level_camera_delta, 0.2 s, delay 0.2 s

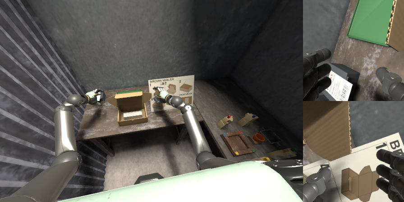R 35 586 589, -54 42 73, 16 -80 57, 64, tips 0 -41 145, 23 40 147, 0 40 146, -23 40 147. L -409 598 566, 18 65 74, 36 66 -66, 63, tips 0 41 144, 23 -39 147, 0 -40 146, -23 -39 146. Base. Camera 795, 0 75 66, 100 0 0

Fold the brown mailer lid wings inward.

R508494540516507516499t500499500i500500500m500500500r500499501 L500500500500500500501t500500500i500499500m500500500r500500500 B500500500
